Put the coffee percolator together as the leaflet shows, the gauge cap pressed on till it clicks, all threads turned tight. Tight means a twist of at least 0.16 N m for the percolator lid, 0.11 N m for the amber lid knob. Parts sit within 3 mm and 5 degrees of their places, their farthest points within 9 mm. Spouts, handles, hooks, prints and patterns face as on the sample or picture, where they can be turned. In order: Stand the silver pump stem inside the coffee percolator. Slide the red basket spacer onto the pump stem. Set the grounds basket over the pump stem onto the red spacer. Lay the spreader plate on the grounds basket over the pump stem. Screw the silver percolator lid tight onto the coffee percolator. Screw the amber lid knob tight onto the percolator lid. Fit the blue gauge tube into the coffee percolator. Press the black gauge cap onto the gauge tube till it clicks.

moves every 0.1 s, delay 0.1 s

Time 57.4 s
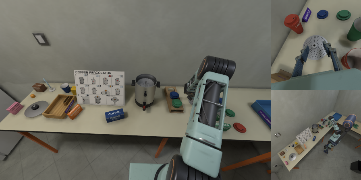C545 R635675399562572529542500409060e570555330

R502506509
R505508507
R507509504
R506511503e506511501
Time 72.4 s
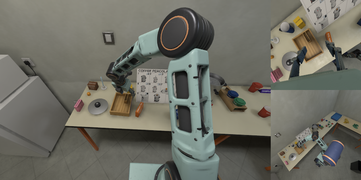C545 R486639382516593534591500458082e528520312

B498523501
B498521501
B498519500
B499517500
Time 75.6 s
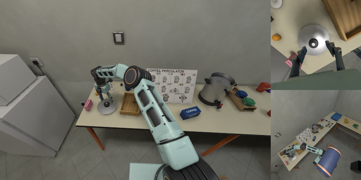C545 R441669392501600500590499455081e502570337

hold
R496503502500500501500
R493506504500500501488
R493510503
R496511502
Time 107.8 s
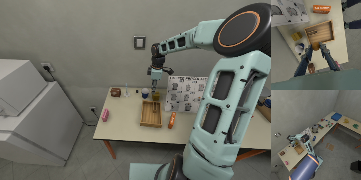C545 R531627380500600500485500401030e555519306

B500471500
B500469500
B500467500
B500466501
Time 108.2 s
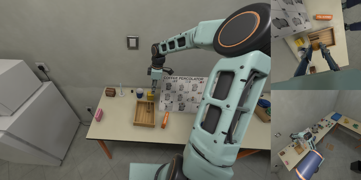C545 R531627380500600500485500401030e554519306

B500465501
B500464500
B499463500
B499462500
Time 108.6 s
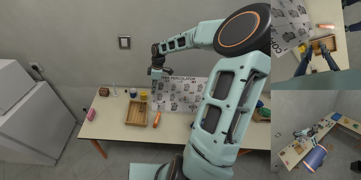C545 R531627380500600500485500401030e554519306

B500461500
B500461500
B500461500
B500461500
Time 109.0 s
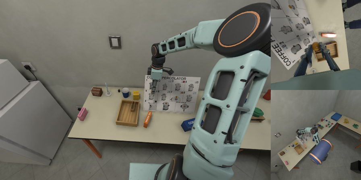C545 R531627380500600500485500401030e554519306

B500461500
B500462500
B500463500
B500463501
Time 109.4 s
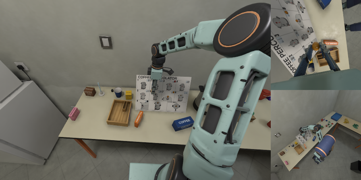C545 R531627380500600500485500401030e554519306

B500464501
B500465500
B500467500
B500469500
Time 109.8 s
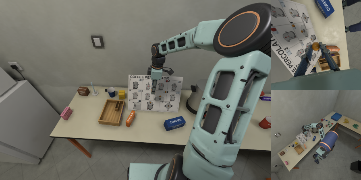C545 R531627380500600500485500401030e554519306

B500470500
B500472500
B500474500
B500477500
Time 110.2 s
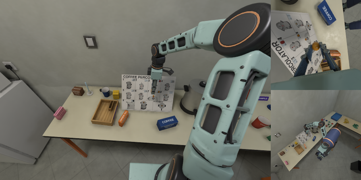C545 R531627380500600500485500401030e554519306

B500479500
B500482500
B500484500
B500487500
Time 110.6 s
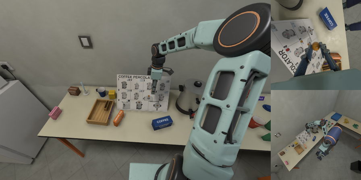C545 R531627380500600500485500401030e555519306

B500489500
B500492500
B500495500
hold
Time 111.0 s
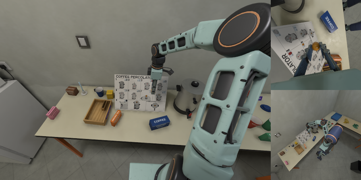C545 R531627380500600500485500401030e556519306

hold
R513494501500494500500
R527488502500488500500
R537484503500485501500
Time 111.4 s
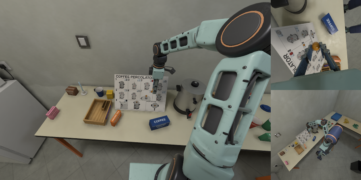C545 R535625380500600500491500400030e557518305

R540483504500483500500
R541483504500483500500
R541483504500483500500
R542483504500482500500
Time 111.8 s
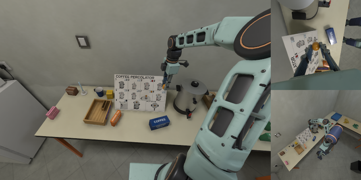C545 R552618382500600500516500401030e564518300

R543483504500482499500
R543483504500482499500
R542484504500482500500
R541486504500483500500
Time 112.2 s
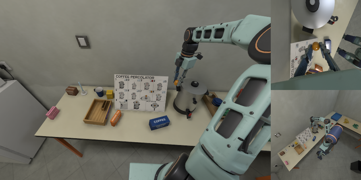C545 R571610383500600500542500409030e572520298

R540488504500484500500
R536491503500485500500
R533494503500487500500e516511500
R529499502500489499500e514511501
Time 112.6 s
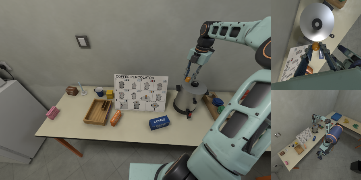C545 R587606384499600500562500422030e578524298

R526503502500489499500
R523507502501490500500
R520510502501492500500
R513511501500495499500
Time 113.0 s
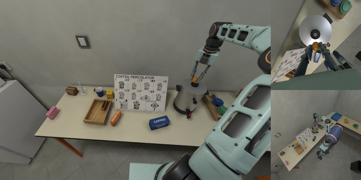C545 R599607385499600500574500433030e584529299

R505509501
R500506500
R500503500
hold
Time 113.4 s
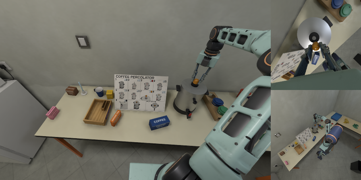C545 R601611385500600500576500435030e586531299

R500500500
hold
hold
R500500500
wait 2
R504501505500493501500
R508501510500486501500
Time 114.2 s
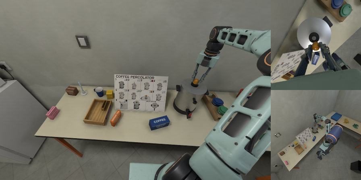C545 R601611385500600500577500436030e586531300

R509502512500484500500
R508502510500486499500
R506503507501491499500
R503505504501495500500
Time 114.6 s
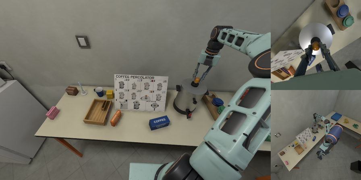C545 R605612390500600500589500454030e588537304

R501504501
R500502500500499500500
R500500500
hold
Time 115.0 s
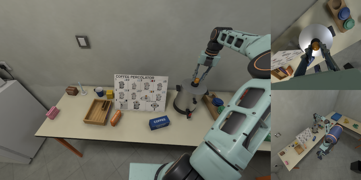C545 R606613390500600500590500457030e589538304

hold
R500502500
R500504500
R500505500
R500505500
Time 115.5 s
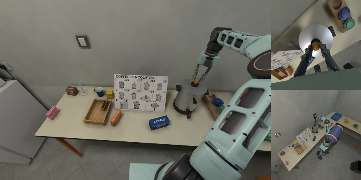C545 R606614391500600500590500457030e589538305

R500505500
R500505500
R500507501
R500500501
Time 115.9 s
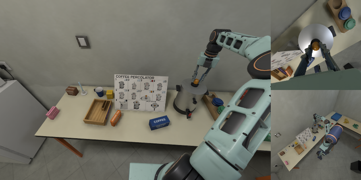C545 R606615391500600500590500457030e589539305

hold
hold
hold
hold
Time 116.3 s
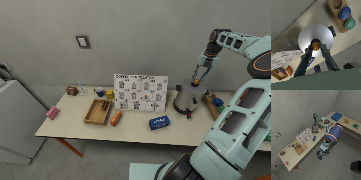C545 R606615391500600500590500457030e589539305

hold
R500502501500508500500
R500503501500518500500
R500503501500533500500
R501503500500546500500
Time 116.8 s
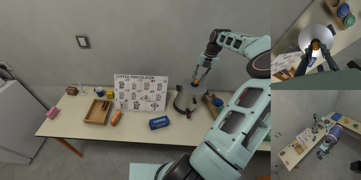C545 R606615391500600500584500446030e588538305

R501503500500552500500
R501503500499554500500
R501503500499555500500
R501503500499554499500
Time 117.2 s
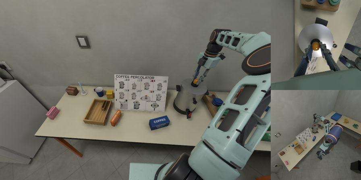C545 R606615391500600500525500403030e584535306

R501503499499554499500e493496503
R501502499499554500500
R501502499499555500500
R501502499499555500500
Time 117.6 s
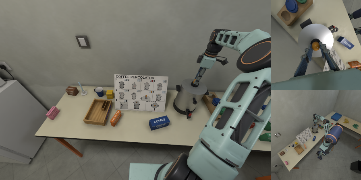C545 R605615391500600501448500415030e581533307

R501502498499554500500
R501502498499553500500
R500502498499553500500
R500502498499554500500
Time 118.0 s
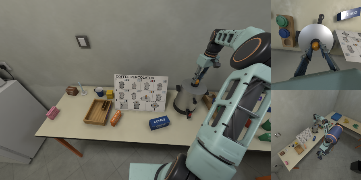C545 R606615391500600501402500479030e576531309

R500502498499555500500
R500502498499553500500e493500504
R500502498499554500500
R500502498499555500500
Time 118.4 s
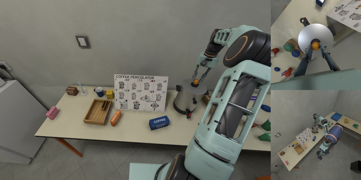C545 R606615391501600501417500556030e572530311

R499502498499554500500
R499502498499553500500
R499502498499554500500
R499502499499554500500
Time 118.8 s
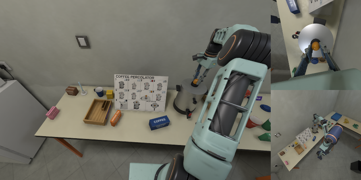C545 R606615391500600501484499599030e567530313

R499502499499553500500
R499502499500554500500
R499502499499554500500e494501504
R499502500499553500500
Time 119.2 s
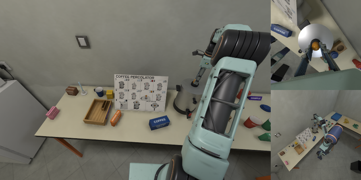C545 R606615391500600501561499579030e563529315

R499502500500553500500
R500502500500553500500
R500502500500553500500
R500502500500550500500
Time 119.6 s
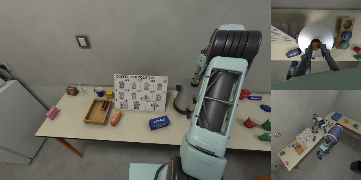C545 R606615391500600500599500510030e560530318

R500500500500538500500
R501498500500525500500e492503505
R501498500500512500500
hold
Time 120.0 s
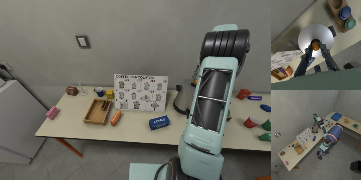C545 R605615391500600500589500454030e556531319

hold
R501499500500500500514
R501500500500496500500
R501501500500478500500
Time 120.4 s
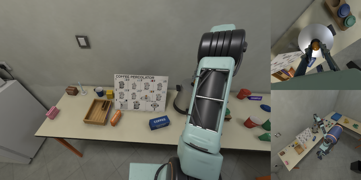C545 R606615391500600500587500451031e556531320

R499502500500458500500
R500501499500448500500
R500500500500446500500
R500500500500446501500
